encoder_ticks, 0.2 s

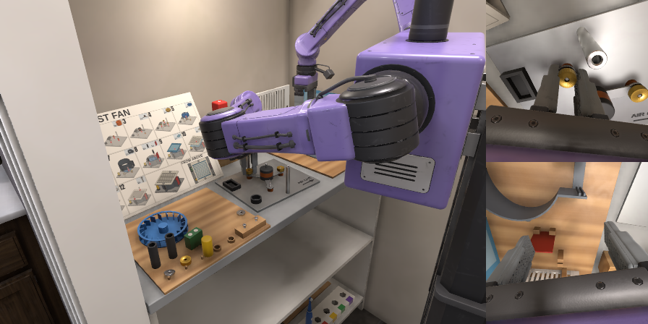R joints 161 24 -9 117 -16 -50 19, 432 -362 172, 0 0 -100, 0 100 0, 94. L joints 75 1 89 69 -72 -100 -126, 498 -77 40, 0 0 -100, -71 -70 0, 24. Torso joints 803. Base. Camera -16 702 522, 51 -74 -44, -84 -55 -5
3880,2326,1948,3377,1862,1479,2259,94,2905,2060,3059,2832,1226,906,617,24,803,0,0,2048

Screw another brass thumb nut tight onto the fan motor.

3880,2326,1948,3378,1861,1480,2259,94,2882,2059,3091,2831,1207,877,275,34,803,0,0,2048
